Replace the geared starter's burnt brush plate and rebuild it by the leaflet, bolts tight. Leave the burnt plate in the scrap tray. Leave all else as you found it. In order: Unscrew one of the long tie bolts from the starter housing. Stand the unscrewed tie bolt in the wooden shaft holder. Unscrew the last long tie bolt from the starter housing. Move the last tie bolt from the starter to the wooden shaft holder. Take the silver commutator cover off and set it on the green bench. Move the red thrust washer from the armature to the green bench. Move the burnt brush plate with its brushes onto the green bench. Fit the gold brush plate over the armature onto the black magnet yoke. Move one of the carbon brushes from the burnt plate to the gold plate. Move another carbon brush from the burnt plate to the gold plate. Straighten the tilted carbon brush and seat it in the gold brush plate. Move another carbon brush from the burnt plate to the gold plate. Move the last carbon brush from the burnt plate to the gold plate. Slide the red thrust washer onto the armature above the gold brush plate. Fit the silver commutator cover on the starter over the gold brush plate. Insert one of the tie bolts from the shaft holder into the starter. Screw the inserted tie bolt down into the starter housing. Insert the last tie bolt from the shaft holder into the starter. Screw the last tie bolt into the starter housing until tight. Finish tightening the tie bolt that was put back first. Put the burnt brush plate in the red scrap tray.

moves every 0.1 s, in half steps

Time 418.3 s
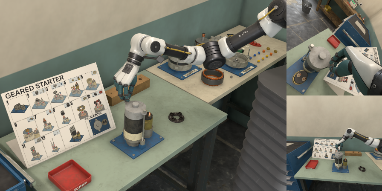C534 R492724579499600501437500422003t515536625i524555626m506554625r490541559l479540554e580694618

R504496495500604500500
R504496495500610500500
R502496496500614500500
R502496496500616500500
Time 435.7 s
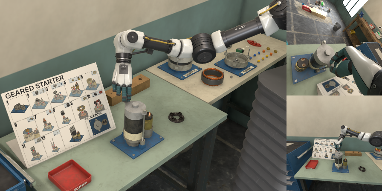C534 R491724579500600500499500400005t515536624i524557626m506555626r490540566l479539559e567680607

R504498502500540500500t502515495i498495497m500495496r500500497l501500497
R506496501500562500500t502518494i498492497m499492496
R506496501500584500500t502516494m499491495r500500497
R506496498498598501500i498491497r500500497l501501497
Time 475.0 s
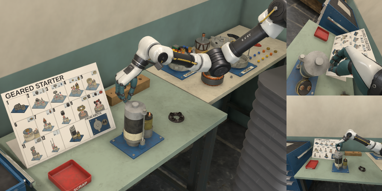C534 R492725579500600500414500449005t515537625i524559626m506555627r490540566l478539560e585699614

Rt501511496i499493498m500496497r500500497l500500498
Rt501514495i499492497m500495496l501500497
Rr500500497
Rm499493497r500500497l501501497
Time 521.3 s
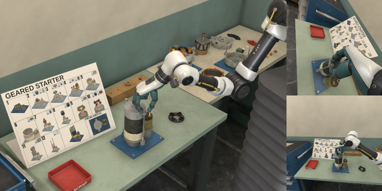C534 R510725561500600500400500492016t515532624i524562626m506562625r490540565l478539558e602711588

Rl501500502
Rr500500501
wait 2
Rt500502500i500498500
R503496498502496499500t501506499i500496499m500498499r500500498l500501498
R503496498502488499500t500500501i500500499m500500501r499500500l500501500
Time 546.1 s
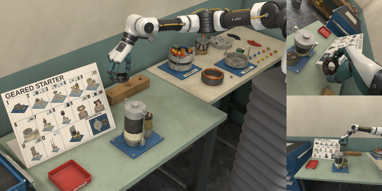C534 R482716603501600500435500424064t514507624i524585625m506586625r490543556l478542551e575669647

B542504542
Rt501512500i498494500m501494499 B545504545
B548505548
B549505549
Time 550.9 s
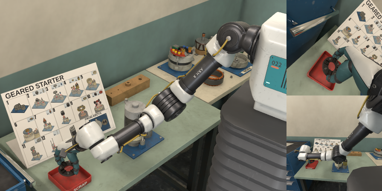C534 R442757512500600500424500565064t515507624i523585625m506586625r490543556l478542551e531703539

R502522503500514500500
R503518501
R503510501
hold
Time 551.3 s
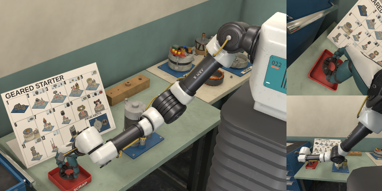C534 R442761513500600500426500568064t515507624i523585625m506586625r490543556l478542551e531703536

R502496499
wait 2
R503498501500502500500
R504502499
R506506501500504500500
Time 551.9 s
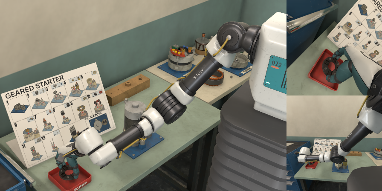C534 R442762512500600500427500568064t515507624i523585625m506586625r490543556l478542551e531703535

R506508501500504500500
R506508501
R504506499500502500500
R503508501
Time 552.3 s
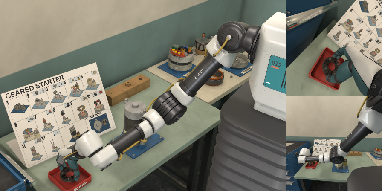C534 R443764513500600500429500570064t515507624i523585625m506586625r490543556l478542551e532703534

R503508501
R503508501
R503508501500502500500
R504508499
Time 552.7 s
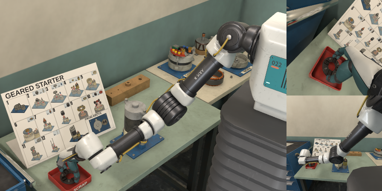C534 R443767513500600500429500571064t515507624i523585625m506586625r490543556l478542551e531703533

R504508499
R503508501
R503506501t499513500i499495500m501494500
R503506501
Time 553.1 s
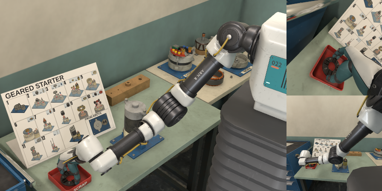C534 R443769513500600500429500571064t514507625i523585625m506587625r490543556l478542551e532703531

R503506501
R503506501
R503502501
R503496501t501512499
hold
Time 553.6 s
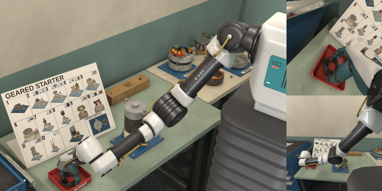C534 R443771513500600500429500571064t514507625i523585626m506587626r490543556l478542551e532703531

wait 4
Rt501509500i499495500m501494500
Rt501504500i500498500m500498500
Rt500499500i500501500m500501500
Rt500497500i500503500m500503500
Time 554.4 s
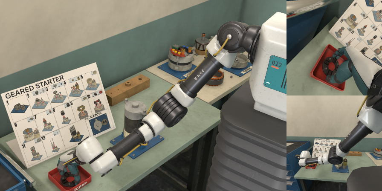C534 R443771513500600500429500571066t514506624i524586625m506587626r490543556l478542551e532703531

Ri500503500m500503500
hold
Rt500499500i500502500r500499502l500499501
R503490501r501497504l501498505
R503482501r500499505l501499504
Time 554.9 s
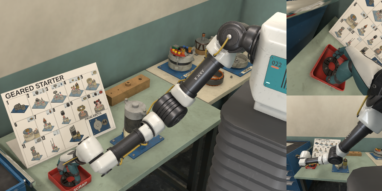C534 R443770513500600500429500571071t514504624i524589626m506590626r490542558l478541552e532703531

R501470502t501500500r500499503l501498504
R503460501r500501504l500499504
R503458501m500500499l500499504
R507462500500502500500r500501503l500501503
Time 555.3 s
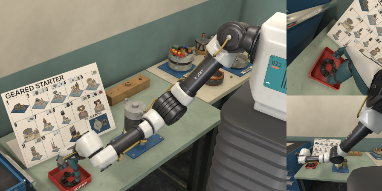C534 R443764513500600500429500571071t515504624i524590626m506590626r490541563l478539558e532703534

R516464499500504500500r500500502l501500502
R528464498500506500500
R543458499500506500500r500499501
R556454500500508500500r500499501
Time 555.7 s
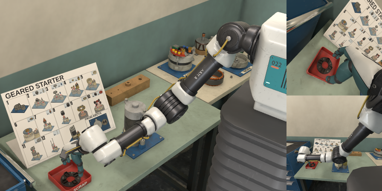C534 R448757512500600500432500573071t515504624i524590626m506590625r490541565l479539560e534705539

R568454500500508500500
R575458499500508500500r500499501
R573466501
R567474502502500499500
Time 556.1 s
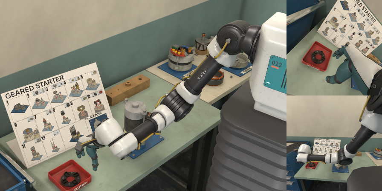C534 R462749513499600500435500576071t515504624i524590626m506590625r490540566l479539560e540708546

R556482503502494499500
R547484502502490499500
R534488501499488498500
R527490501499490498500
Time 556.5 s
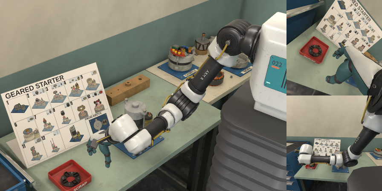C534 R471746513500600500431500572071t515504624i524590626m506590625r490540566l479539560e545711551

hold
R506496498
hold
hold
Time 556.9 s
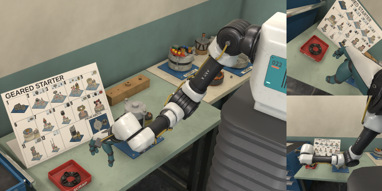C534 R473745513500600500429500571071t515504624i524590626m506590625r490540566l479539560e546711553

R502496499
hold
hold
hold
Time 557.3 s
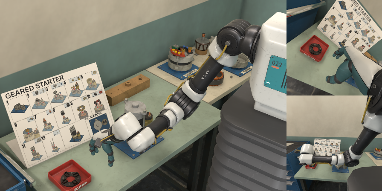C534 R473745513500600500429500571071t515504624i524590626m506590625r490540566l479539560e546711553

hold
hold
hold
hold
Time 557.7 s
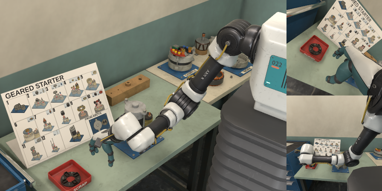C534 R473745513500600500429500571071t515504624i524590626m506590625r490540566l479539560e546711553

done
